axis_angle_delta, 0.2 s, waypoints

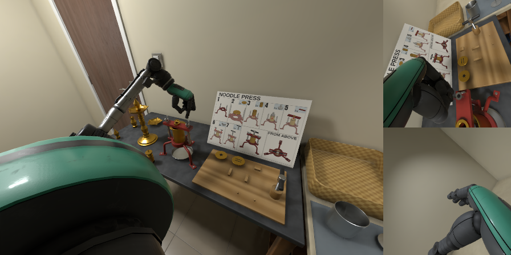R 385 -449 376, 71 70 11, 67 -71 21, 96, tips 15 -12 123, 21 106 124, 4 106 125, -13 107 122, -28 104 102. L 392 505 251, 3 -3 -100, -65 76 -4, 0, tips 23 -46 82, 17 -48 124, 6 -43 78, -10 -39 70, -23 -39 63. Base. Head 52 29. Camera 103 71 519, 49 69 -54, 78 -62 -8

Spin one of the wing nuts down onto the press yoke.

right position: 0.0 0.0 0.0
left position: 0.0 0.0 0.0; rotation: -0.07 -0.34 0.94 3.2; thumb: -0.2 0.2 -0.2; index: 0.0 0.2 0.0; middle: 0.0 0.0 -0.3; ring: 0.0 -0.1 -0.4; little: 0.1 0.0 -0.3
base: 0.0 0.0 0.0
